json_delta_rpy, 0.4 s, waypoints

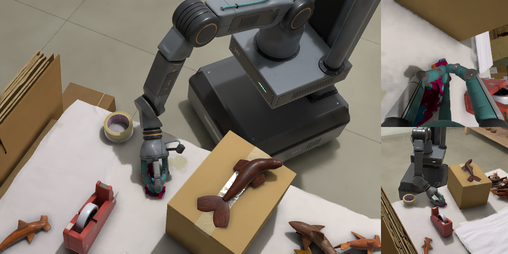R 643 268 417, 26 80 -55, 91 -1 42, 1, tips 0 -5 148, 9 5 147, -8 7 148. Camera 906 801 1708, -30 -45 -84, -89 46 7

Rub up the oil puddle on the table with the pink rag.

{"arm": {"position": {"x": -0.1, "y": 0.3, "z": -0.3}, "rotation": {"roll": 0.0, "pitch": 0.1, "yaw": 0.0}, "grip": 0.00, "thumb": {"thumb_x": 0.0, "thumb_y": 5.0, "thumb_z": -0.9}, "index": {"index_x": -8.9, "index_y": -5.3, "index_z": -0.9}, "middle": {"middle_x": 2.2, "middle_y": -4.0, "middle_z": -1.2}}}
